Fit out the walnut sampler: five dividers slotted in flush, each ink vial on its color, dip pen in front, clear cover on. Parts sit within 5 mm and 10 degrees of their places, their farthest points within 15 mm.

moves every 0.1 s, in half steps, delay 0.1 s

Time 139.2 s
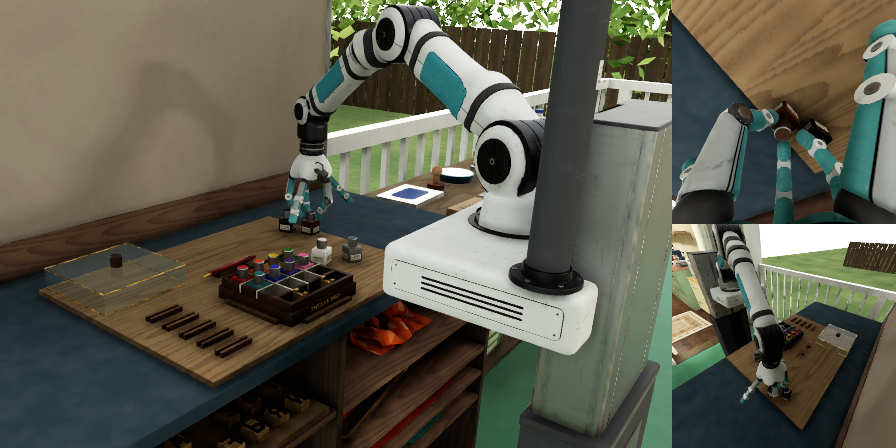C519 R489620637500600500420500559032t500476646i613464629m514520647r486519646l387463629e534509559

Rt500501500m499498500r501499500
Rt500504500m497496500r503496500
Rm497496500
Rt500504500m497495499r503496500
Rt500504500m497495499r503496500
Rt500504500m497496500r503496500
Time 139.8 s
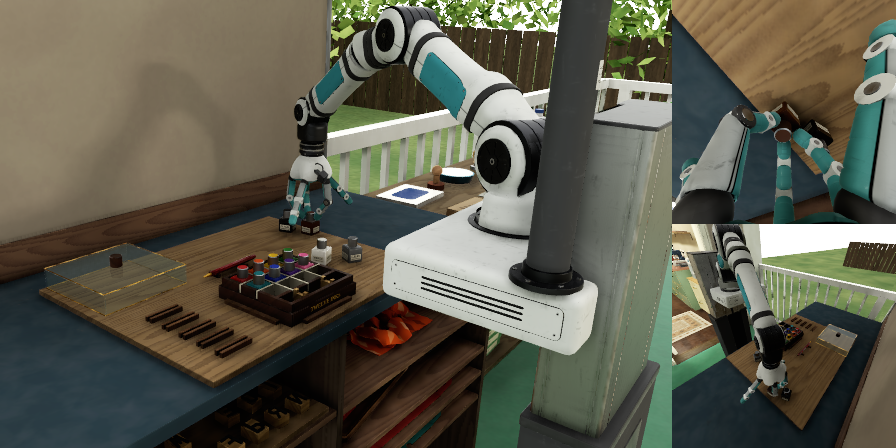C519 R489621637500600500420500560024t500479646i613464629m511516647r489516646l387463629e534509559

Rt500504500m497497500r503496500
Rt500501499m499500499r501499499
R500500497t500504497i498501502m498498497r502497497l503501503
Rt500507496i494502505m497496496r503495496l506502505
R501496499t500506497m497496498
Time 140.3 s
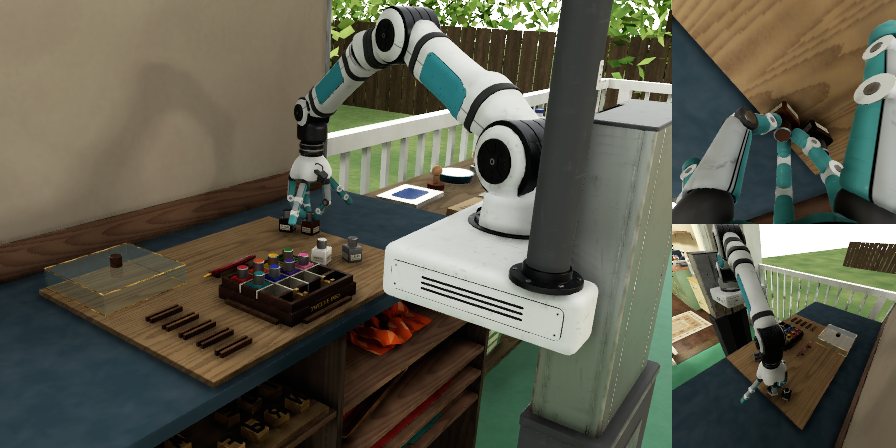C519 R489621637500600500420500560018t500482646i612464630m510513646r490514646l388464630e534509559

R501484499i494502505l506502505
R501466499i494502505l506502505
R502442496i494502505l506502505
R501424489i494502504l506502504
R497428467i494502504l506502504
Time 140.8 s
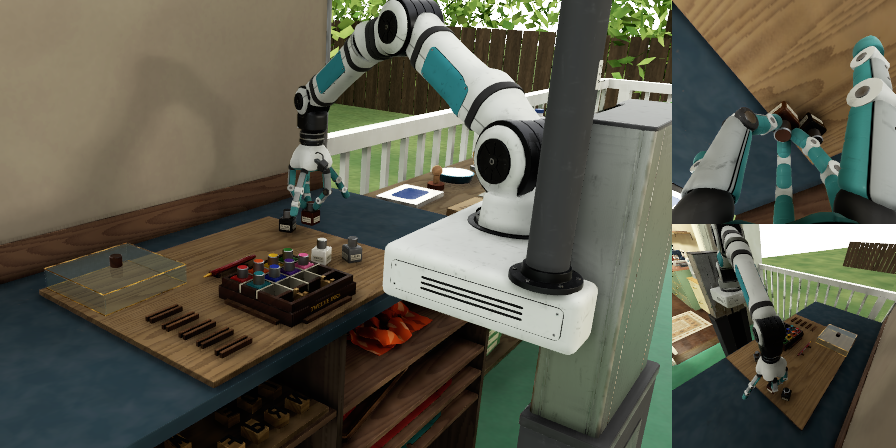C519 R489612636500600500420500560018t500482646i603467638m509513646r490514646l397467638e535506557

R496446442500502500500i493502504l506502504
R491468419i493502504l507502504
R491486403i493502504
R490496399500502500500i494502503
R490498399i495501502l504501502
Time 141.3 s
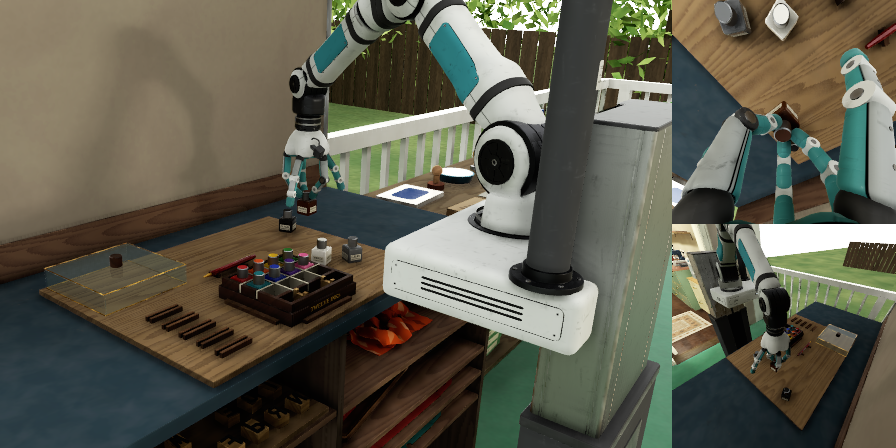C519 R486602616500600501420499560018t500482646i593470643m509513646r490514646l406469643e537490545

R492498399497502500500
R492498399497502500500
R491498400l503501501
R490498399500502500500
R490498399
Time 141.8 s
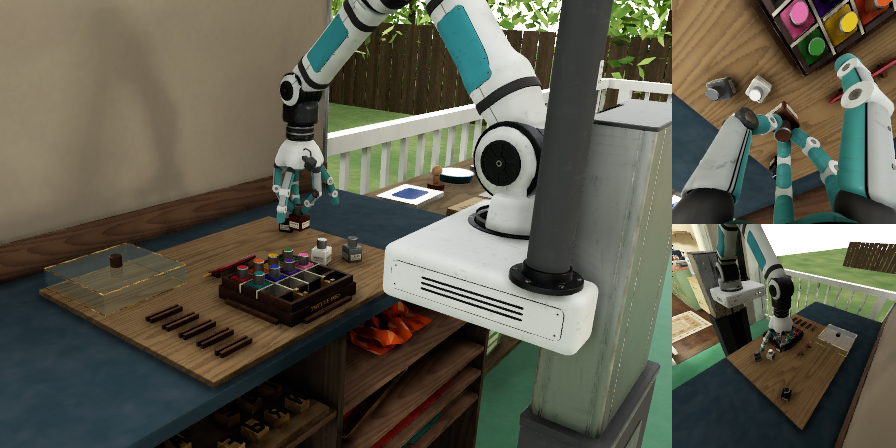C519 R483602588500600500421500562018t500482646i589471645m509513646r490514646l410471645e538478530

R492496399
R492496402497502500500
R491498400
R491498400500502500500
R491498400500502500500
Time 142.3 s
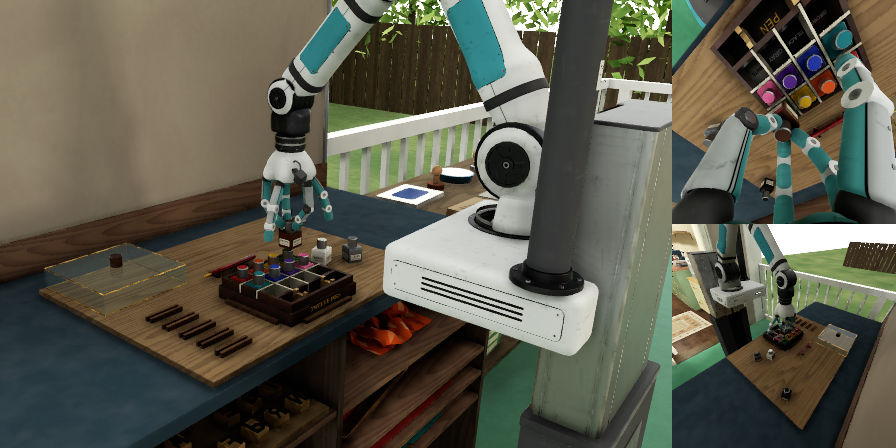C519 R480602560500600500423500563018t500482646i589471645m509513646r490514646l411471645e540471516

R491498400499502501500
R492498402
R493498406497502500500
R494502416
R496514442499502501500
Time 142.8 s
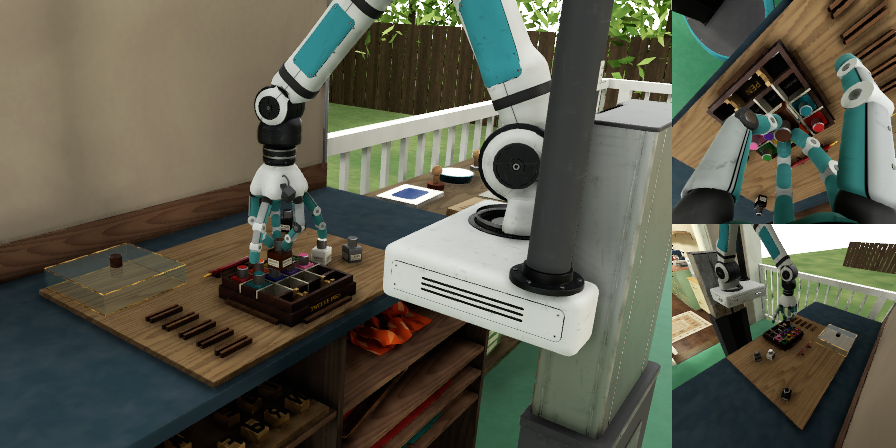C519 R477602533500600500424500565018t500482646i589471645m509513646r490514646l411471645e543468505

R500526467
R502530487
R502526496
R503514500
Rm497496497r503496498
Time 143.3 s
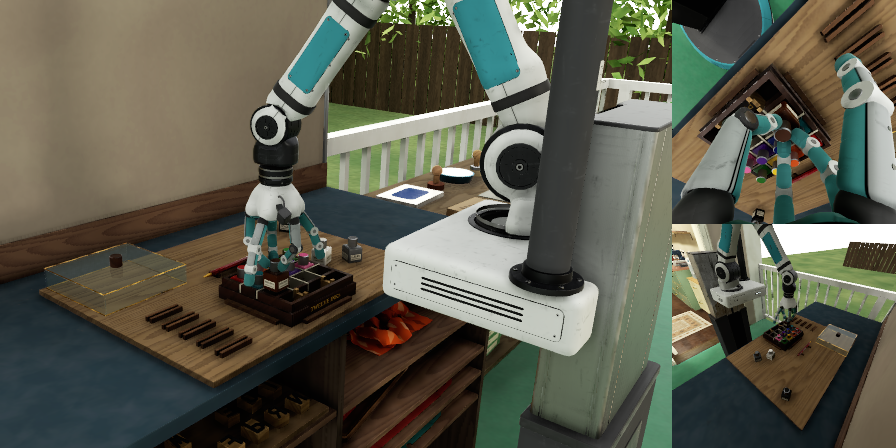C519 R476609526500600500424500566018t500482646i589471645m509513646r490514646l411471645e539469503

hold
hold
hold
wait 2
R504498502
hold
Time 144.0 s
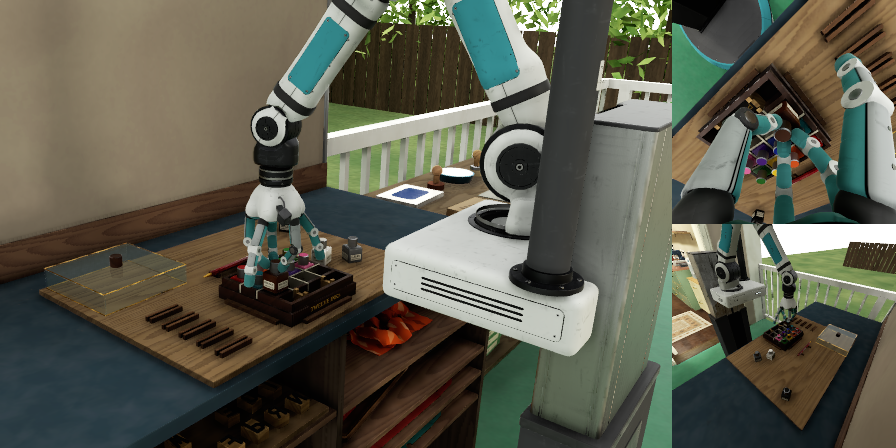C519 R476609526500600500424500565018t500482646i589471645m509512646r490514646l411471645e538469504

hold
hold
R501504501501500499500
R500512503504500499500
R500524503
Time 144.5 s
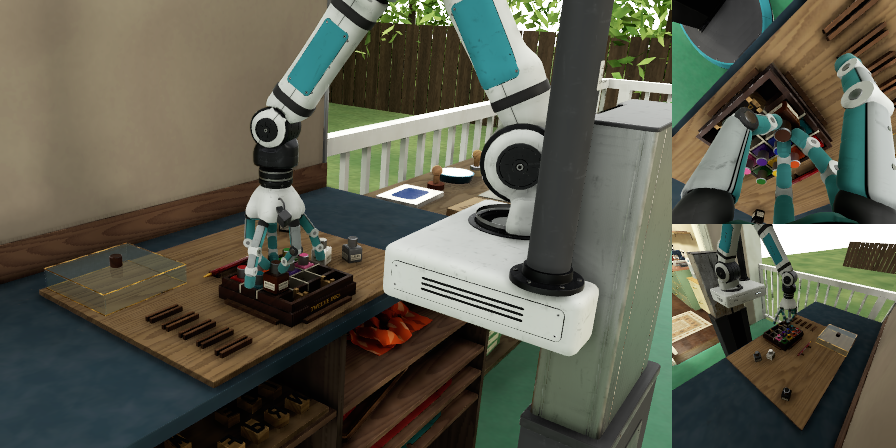C519 R476611527500600501424500565018t500482646i589471645m509512646r490514646l411471645e538469504

R503532500
R503532500
R503528500t500504498m498497498r502497498
Rt500501499m499499499r501499499
Rt500499500m500501500r500501500
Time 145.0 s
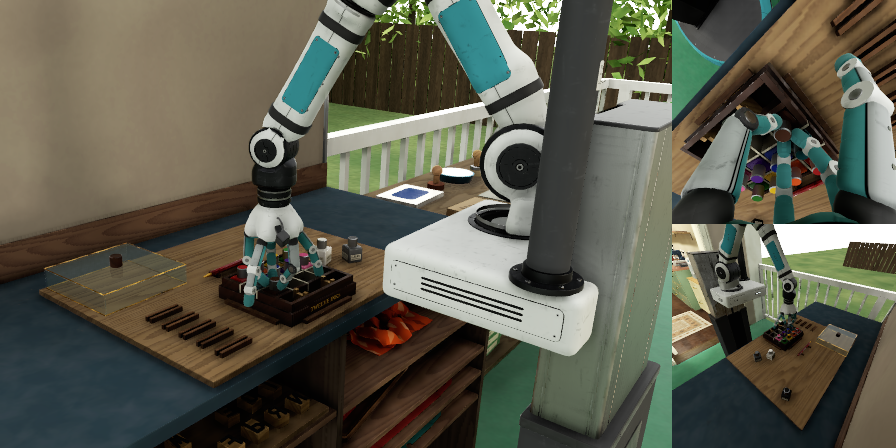C519 R476619527501600502424499565018t500482646i589471645m509513646r490514646l411471645e531473506

hold
R504494502t500499500m501501500r499501500
R504480502t500499500r499501500
R503468506m501501500
R503464527t500496500m502503500r497503500
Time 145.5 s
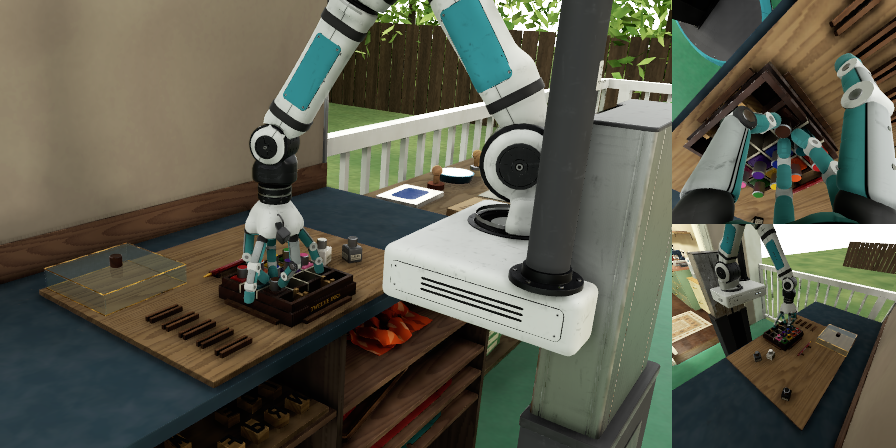C519 R476616527500600502424499565022t500480646i589471645m510514646r489515647l411471645e533472505

R502468552500498500500i510497495m503504500r497504500l490497495
R502480579500496500500i513496492m503504500l487496492
R501494599500494500500i517495490l485495490
R500500608500494500500i515495490m501502501l487496491
R502500606500494500500i511497492
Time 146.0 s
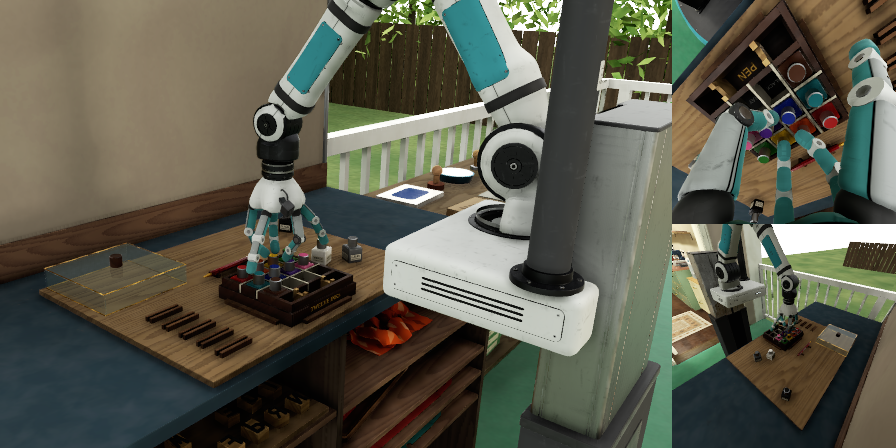C519 R476611547500600501422499563031t500476646i604466636m514518646r486519647l398467637e535472511

R502498606500494500500i505498495l494498496
R502498606500494500500i503499497l495498496
R502498606i503499497l496499496
R500498605501496501500i503499498l497499497
R500498605500494500500i504499496
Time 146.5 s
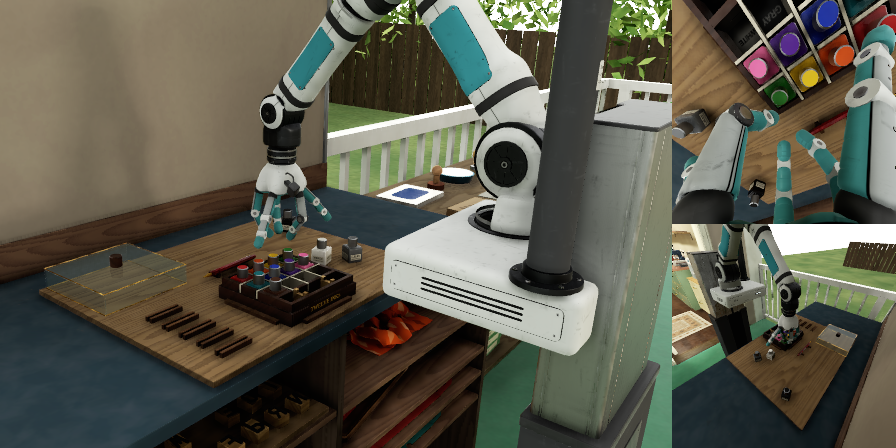C519 R475611577500600500419500559032t500476646i610464632m514519647r486519647l389464630e532479525

R502498606501494499500i502500498
R502498606503494500500
R500498605501494501500
R500498605500494500500
R500500605500496500500
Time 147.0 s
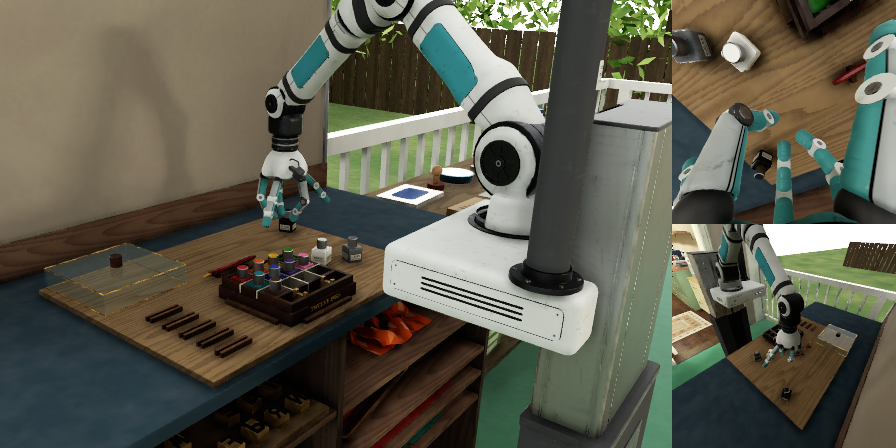C519 R475611607500600500416500554032t500476646i613464629m514519647r486519647l388463629e530490540

R500500605501496501500
R500498605501494501500
R501498596501494501500
R501500582501496501500
R500508554
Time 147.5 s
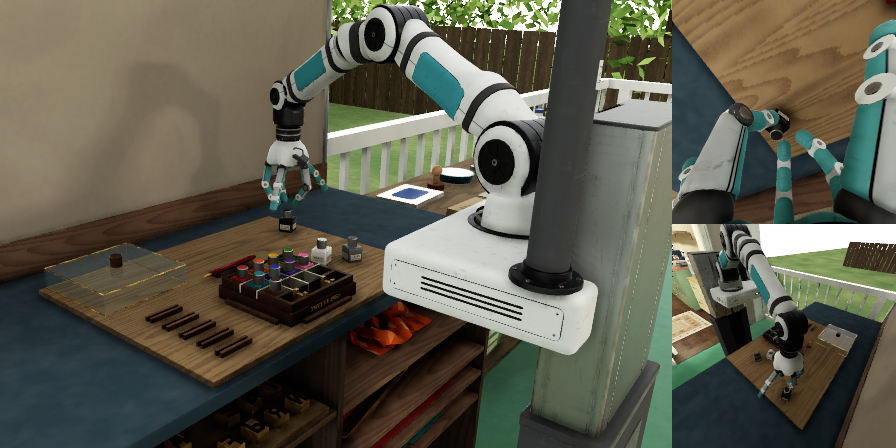C519 R475611635500600499413500549032t500476646i613464629m514519647r486519647l388463629e528509556

R500514524503498500500
R500510506
hold
R501498499
hold
hold
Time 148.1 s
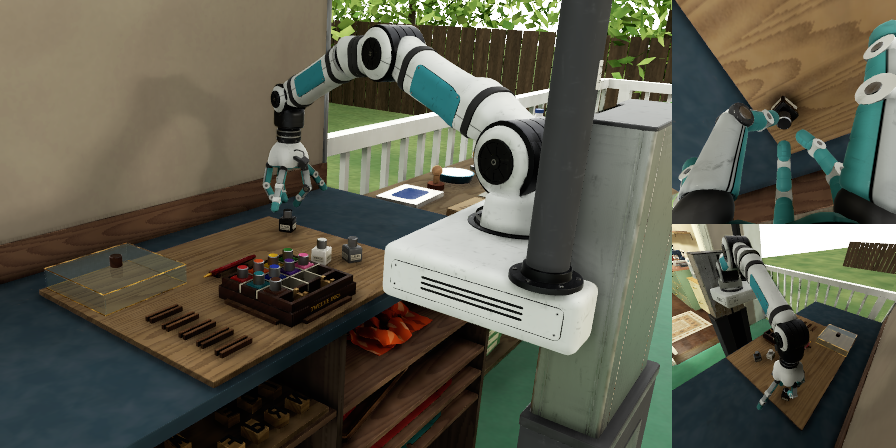C519 R475614640500600500413500549032t500476646i613464629m514519647r486519647l388463629e528517560

hold
hold
R502498496
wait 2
R500498497
hold
R501502499
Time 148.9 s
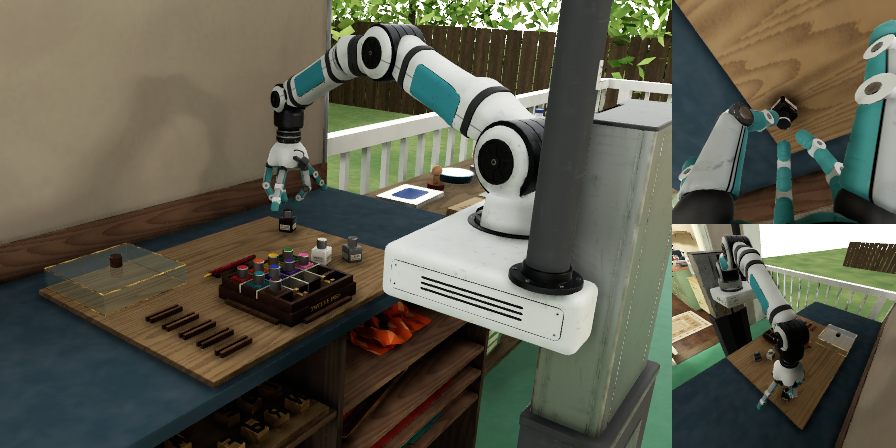C519 R474614640500600500413500549032t500476646i613464629m514519647r486519647l388463629e528517560

R501508499
R501516499
R500522500
R500524500
R501520499
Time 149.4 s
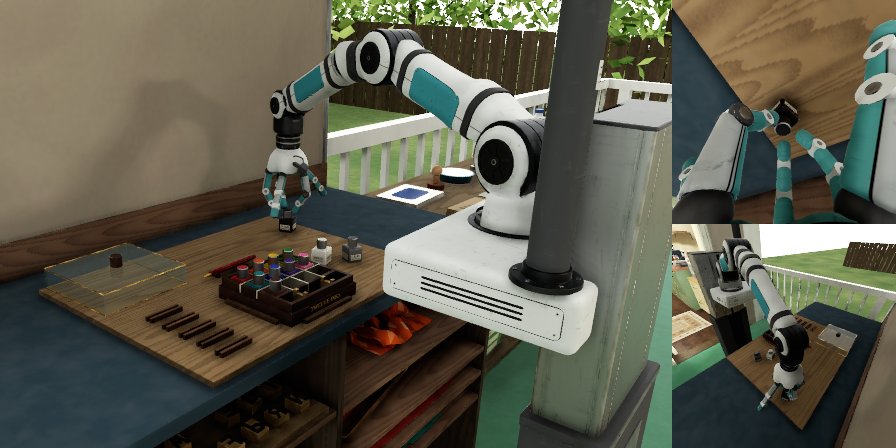C519 R474618640500600500413500549032t500476646i613464629m514519647r486519647l388463629e527519560

R501510499
R501502499
hold
Rt500501500m499498500r501498500
Rt500504500m497496500r503496500
Rm497496500r503496500
Rt500504501m497495500r503496500
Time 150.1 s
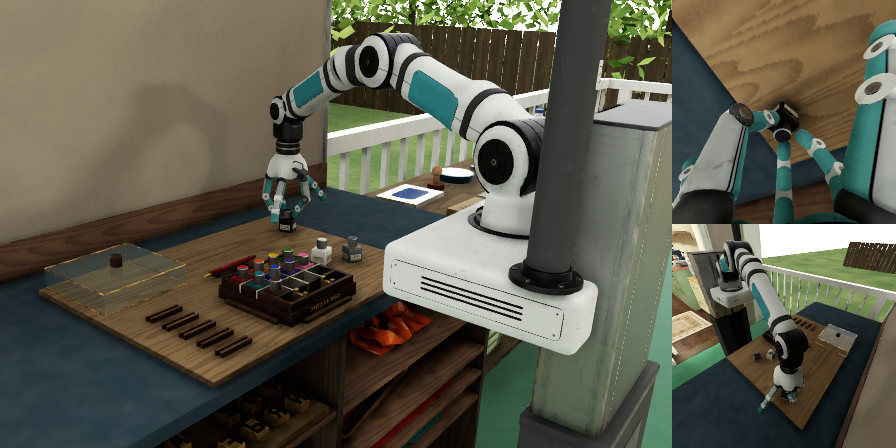C519 R474621640500600500413500549029t500478646i613464629m513518647r487518647l388463629e527521561

Rt500504501m497495500r503496500
Rt500505500m497495500r503496500
Rt500506500m496495500r501499500
Rt500503498m498498498r502498498
Rt500506496i497501503m496496496r504495496l502501502
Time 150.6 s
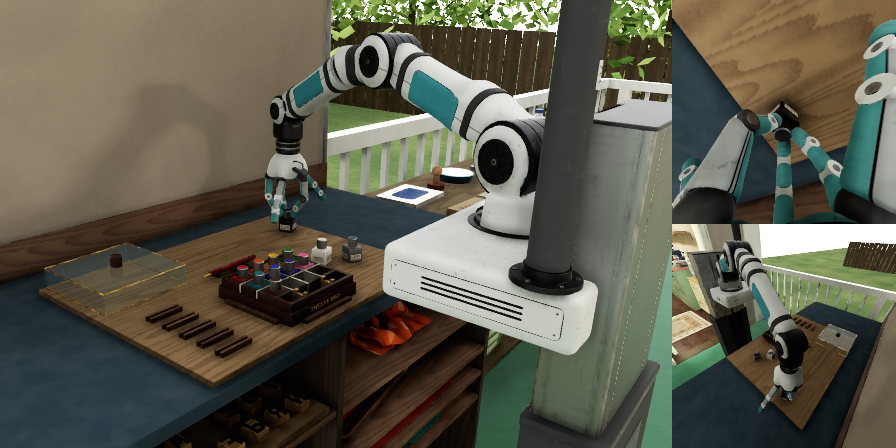C519 R474621640500600500413500549019t500482648i613464629m510513648r489514648l388463629e527521561

Rt500507496i494502505m497495496r505494496l505502504
R501496499t500506497m497496497r504495497l506502505
R501482499i494502505l506502505
R503464497t500505497i494502505l505501504
R503438494i494502505r503495498l505502504
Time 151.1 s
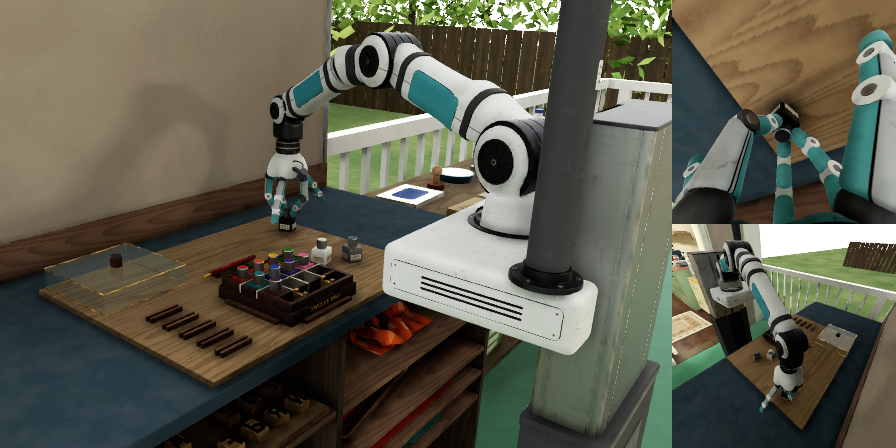C519 R474620640500600500413500549018t500483647i607466634m509513647r490514647l393465634e527521561

R504422486500502500500t500506497i494502504l505502504
R505428461500504500500i495501503r504495497l506502504
R505448434500506500500t500507496i496501503m497495497l506502504
R509470411499508499500i494502503r505494496l507502504
R511488399499510499500i494502503r504494497l507502504
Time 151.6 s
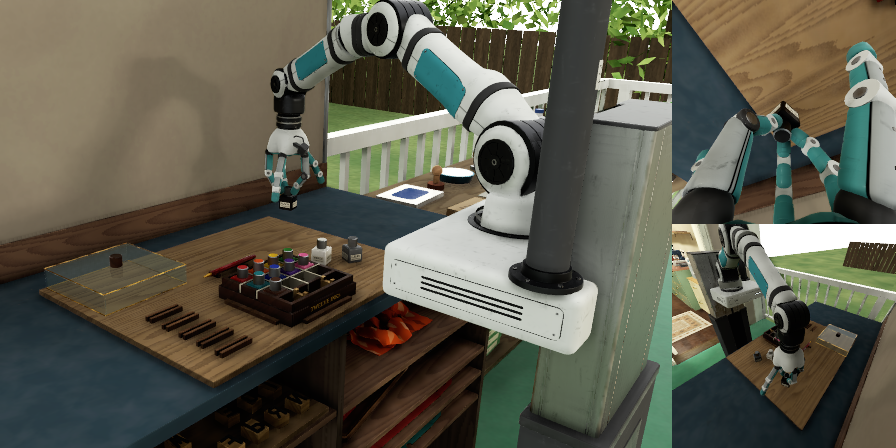C519 R475603632500600501414499551018t500483647i599468640m509512647r490514647l401468639e530504553

R510498394500510500500t500507497i496501502m496495497l506502504
R510498394500510500500i495501502l505502503
R511498396497512500500
R511498396497512500500i496501502l503501501
R511498396500510500500
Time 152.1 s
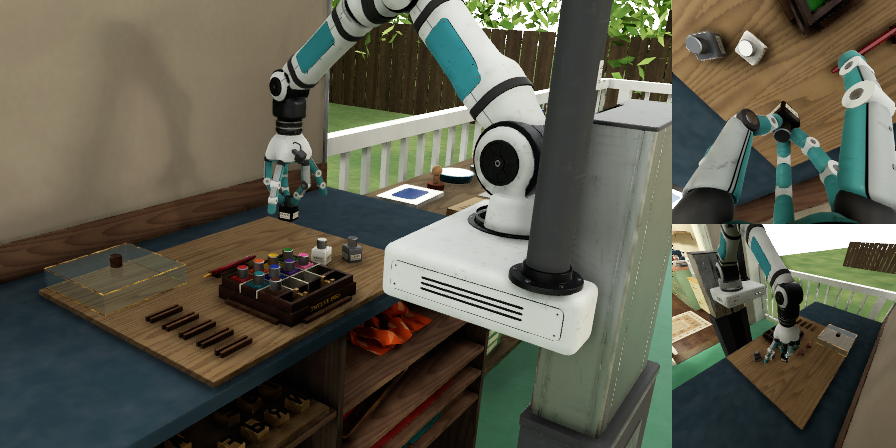C519 R477602603500600501420500560017t500483647i591470644m509512647r490514647l409471644e534485537

R510496394500510500500
R512496394497510500500
R511496396497510500500
R511498396500510500500
R511498396500510500500
